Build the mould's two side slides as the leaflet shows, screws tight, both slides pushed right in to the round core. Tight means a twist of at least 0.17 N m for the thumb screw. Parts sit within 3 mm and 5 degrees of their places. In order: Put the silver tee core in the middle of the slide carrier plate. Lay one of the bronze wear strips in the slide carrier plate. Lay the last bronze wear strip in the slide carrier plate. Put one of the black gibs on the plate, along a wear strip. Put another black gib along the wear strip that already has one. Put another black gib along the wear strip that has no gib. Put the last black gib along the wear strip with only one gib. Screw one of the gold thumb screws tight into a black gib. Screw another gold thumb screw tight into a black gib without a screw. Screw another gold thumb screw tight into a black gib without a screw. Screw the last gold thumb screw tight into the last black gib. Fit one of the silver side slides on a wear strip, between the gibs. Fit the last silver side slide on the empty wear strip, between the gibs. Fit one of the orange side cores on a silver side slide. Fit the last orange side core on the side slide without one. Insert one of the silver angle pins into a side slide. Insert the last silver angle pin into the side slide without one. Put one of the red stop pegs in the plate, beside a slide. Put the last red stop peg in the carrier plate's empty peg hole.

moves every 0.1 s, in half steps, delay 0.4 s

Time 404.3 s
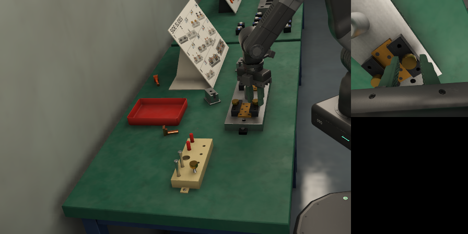C531 R545689584500600500578500437034e593553569

hold
R500500500
hold
R500500500500510500500
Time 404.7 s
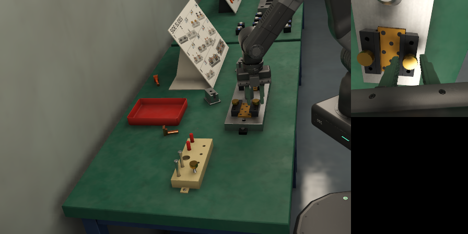C531 R545689584500600500600500494033e592553569

R500500500500550500500
R500500500502592501500
R500500500502612501500
R501500498500616500500
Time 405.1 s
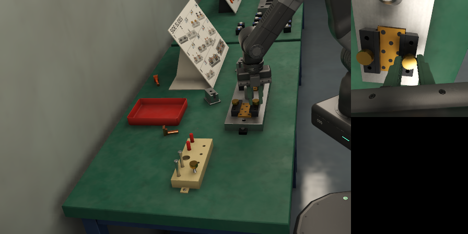C531 R545689584500600500600500494024e593553569

R501500498500616500500
R501500498502616501500
R501500498502616501500
R501500498500616500500
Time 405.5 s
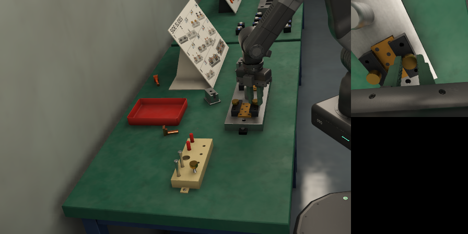C531 R545690584500600500574500432024e593553569

R501500498500616500500
R501500498502616501500
R502500497502616501500
R502500497500618500500
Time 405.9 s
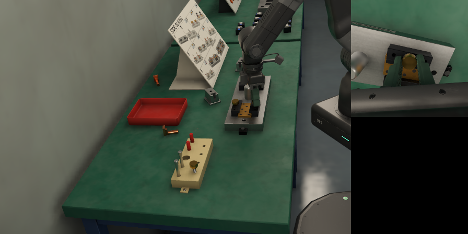C531 R545690584500600500495500400024e592553569

R500500497499618502500
R498500499499618502500
R501500498500620500500
R501500498500620500500
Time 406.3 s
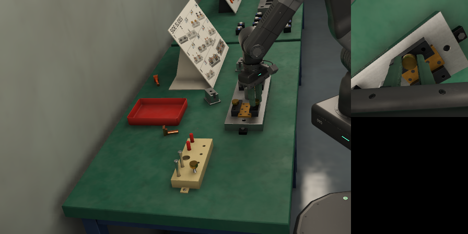C531 R545690584500600501421500439024e592553569

R501500498502620501500
R500498500500618500500
R503498500500618500500
R503500500500612500500
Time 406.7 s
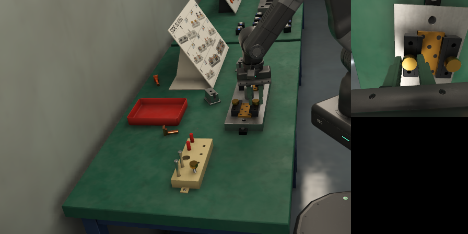C531 R545690584500600500403500523024e592553569

R503500500500570500500
R503500500500528500500
hold
hold
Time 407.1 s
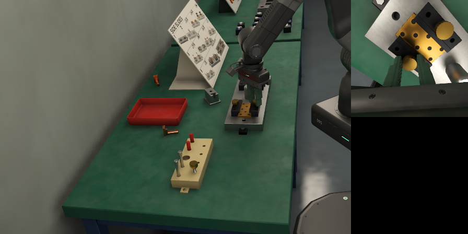C531 R545690584500600500455500589025e592553569

R501500498500500500515
R501500498500500500511
hold
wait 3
R503496500
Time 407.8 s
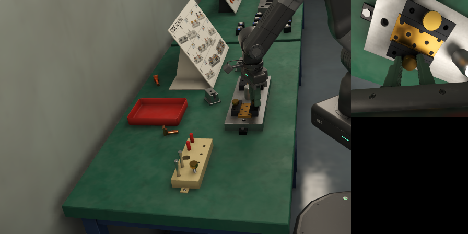C531 R545690584500600500474500597024e592553569

R503486500
R501474498500500500504
R497462495500498500500
R491454485500492500500
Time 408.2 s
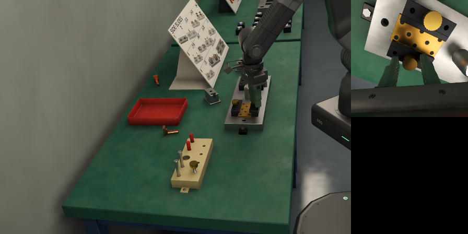C531 R545690584500600500474500597035e592553569

R476450463500478500500
R459452439500464500500
R442462419500452500500
R432474406500444500500
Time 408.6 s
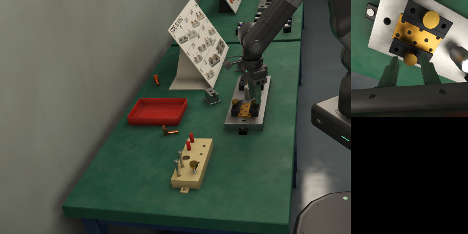C531 R545685583500600500473500596039e597551569

R428482398500442500500
R426488396500440500500
R426492396499438502500
R425496398497438500500
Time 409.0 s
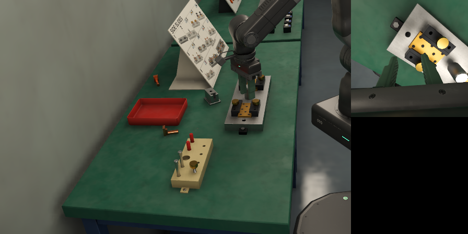C531 R536675571500600500450500587039e601550565

R427500399498440499500
R428504398500440500500
R428508398499440502500
R428514400497440500500
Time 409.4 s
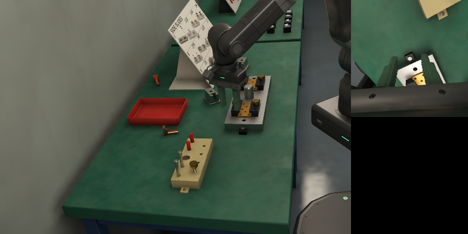C531 R519672549500600501417499556039e591554556

R433524407497444500500
R442534419499450502500
R459542442499466502500
R475544467499480502500
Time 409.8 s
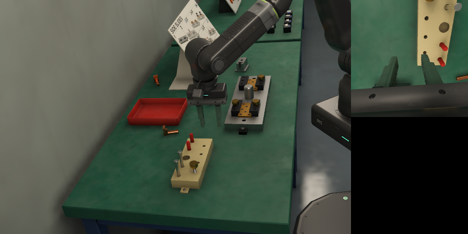C531 R503673527500600501401500513039e578563545

R490536490
R498524499499498502500
R502512501
R502504501500500500500
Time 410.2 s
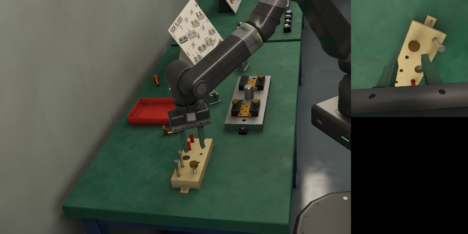C531 R490680509500600501403500477039e567575534

hold
hold
hold
hold
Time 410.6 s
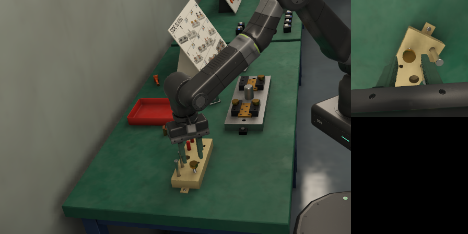C531 R488686508500600500404500473039e564578532

hold
R500496503
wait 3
R504508501
R504518501
R503522500
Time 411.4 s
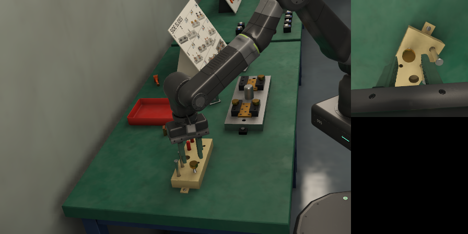C531 R488686508500600500404500473039e564578532

R502522501
R503518502
R503512502
hold
hold
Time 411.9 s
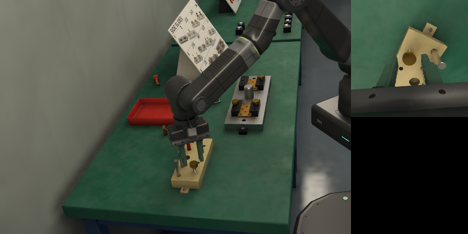C531 R489689508500600500404500473039e563579531

R500498500500500500461
hold
R502498501
hold
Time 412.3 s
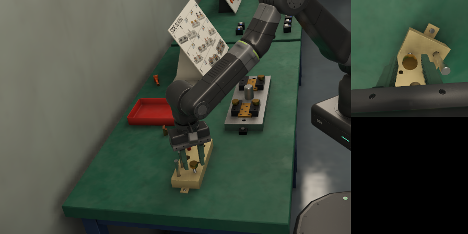C531 R489692508500600500404500473039e562580531

hold
hold
hold
hold
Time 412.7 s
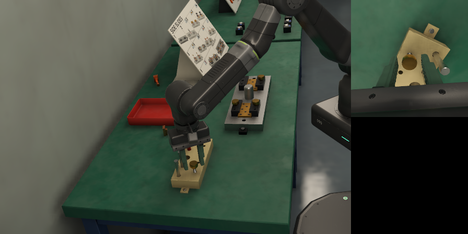C531 R489692508500600500404500473035e562581531

R502488501
R502478501
R502470501
R503468502500498500500
R505460509500492500500
R510454523500482500500
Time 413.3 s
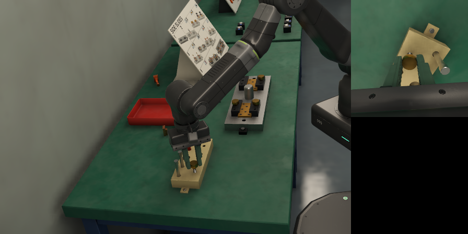C531 R489691508500600501404500473024e562580531

R519456550498460499500
R529458576498438499500
R539462596500422500500
R544470609500410500500
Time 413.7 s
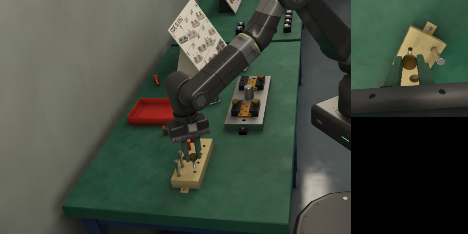C531 R489684509500600500404500471024e565577533

R547476615500404500500
R547480618503402500500
R547484618503402500500
R548488617501402498500
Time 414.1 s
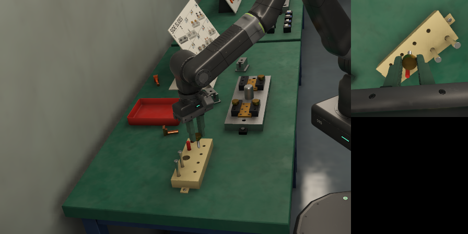C531 R495675524500600500425500434024e572568542

R545490617500402500500
R545490617502400501500
R547492618503400500500
R547494618503402500500
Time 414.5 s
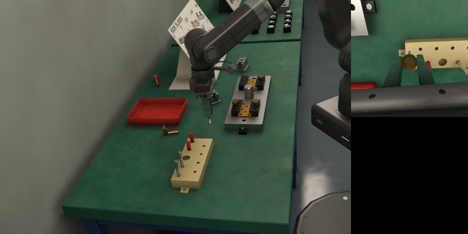C531 R505671549500600500489500401024e581559555

R547496618500402500500
R547496618500400500500
R547498618503400500500
R547502618503402500500
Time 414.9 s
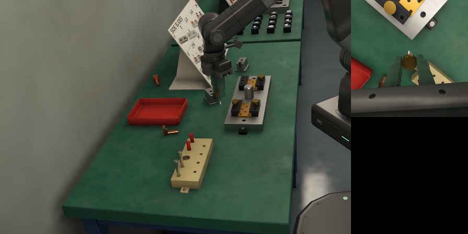C531 R516669574500600500560500420024e589554566

R547506618502402501500
R545512614500402500500
R541520606501410498500
R535528591503424500500
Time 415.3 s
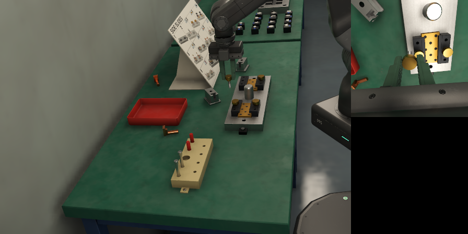C531 R526669600500600499598500482024e594552575

R525534565502446501500
R516536538502466501500
R508532516503482500500
R502524504
